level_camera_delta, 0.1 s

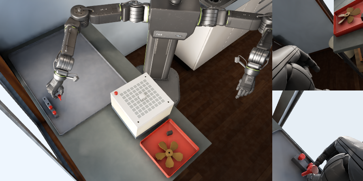R -351 1006 578, 0 100 0, -69 0 -72, 6, tips 13 25 104, 13 50 105, 6 37 53, -9 34 48, -18 35 43. L 554 931 578, 0 100 0, 30 0 95, 24, tips 12 -14 104, 12 -65 105, 6 -37 62, -8 -34 55, -18 -33 50. Base. Camera 1138, 4 85 52, 100 -5 0

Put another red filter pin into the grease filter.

R571470496501492500494t501513496i502487495m500500499r500501499l500500499 L500500500500500500501t500500500i500499500m500500500r500500500l500500500 B500500500
